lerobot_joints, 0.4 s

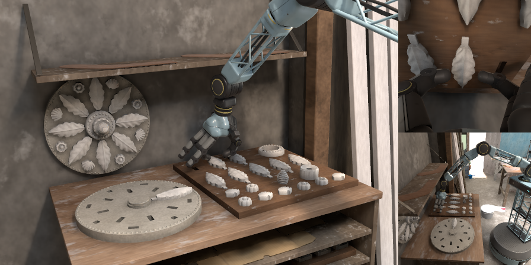R joints 26 64 11 71 -16 33 -75, 907 -289 47, 23 -6 -97, 42 91 5, 49, tips 0 -37 159, 30 123 158, 0 35 161, -30 125 157. Torso joints 627. Base. Camera 36 867 541, 61 -75 -27, -78 -62 -5
{"j1.pos": 25.6, "j2.pos": 63.8, "j3.pos": 11.5, "j4.pos": 70.5, "j5.pos": -15.6, "j6.pos": 33.1, "j7.pos": -74.6, "grip.pos": 32, "thumb_x.pos": 0.0, "thumb_y.pos": -37.4, "thumb_z.pos": 158.9, "index_x.pos": 30.3, "index_y.pos": 123.3, "index_z.pos": 158.3, "middle_x.pos": 0.0, "middle_y.pos": 34.8, "middle_z.pos": 161.1, "ring_x.pos": -30.3, "ring_y.pos": 124.5, "ring_z.pos": 156.8, "t1.pos": 626.9, "forward.pos": 0.0, "left.pos": 0.0, "turn_left.pos": 0.0}

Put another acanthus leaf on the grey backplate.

{"j1.pos": 25.9, "j2.pos": 64.5, "j3.pos": 11.7, "j4.pos": 70.7, "j5.pos": -15.6, "j6.pos": 31.6, "j7.pos": -74.7, "grip.pos": 32, "thumb_x.pos": 0.0, "thumb_y.pos": -37.5, "thumb_z.pos": 158.8, "index_x.pos": 30.3, "index_y.pos": 125.2, "index_z.pos": 157.0, "middle_x.pos": 0.0, "middle_y.pos": 35.1, "middle_z.pos": 161.2, "ring_x.pos": -30.3, "ring_y.pos": 124.6, "ring_z.pos": 156.7, "t1.pos": 626.9, "forward.pos": 0.1, "left.pos": 0.0, "turn_left.pos": 0.0}
